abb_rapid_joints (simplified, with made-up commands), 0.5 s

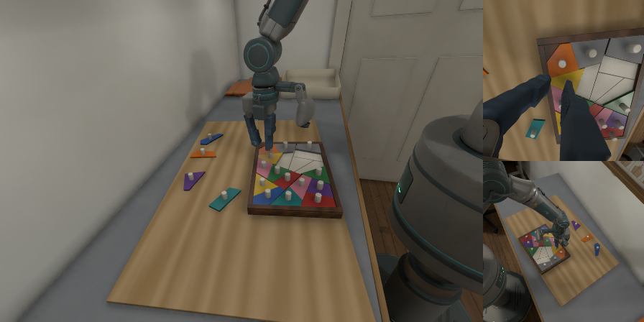R joints -15 37 111 1 33 -83, 515 131 77, -2 0 -100, -99 -12 2, 24. Torso joints 174. Base. Camera 222 606 428, 52 -62 -59, -80 -59 -8
MoveAbsJ [-14.9,36.5,111.3,0.8,33.4,-82.6], v10, fine, tool0;
g_MoveTo 23.5;
Set_torso [174.0];
Set_base [0.0,0.0,0.0];

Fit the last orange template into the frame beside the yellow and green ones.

MoveAbsJ [-15.6,47.8,87.0,0.4,45.3,-83.5], v300, fine, tool0;
Set_base [0.1,-0.2,0.0];
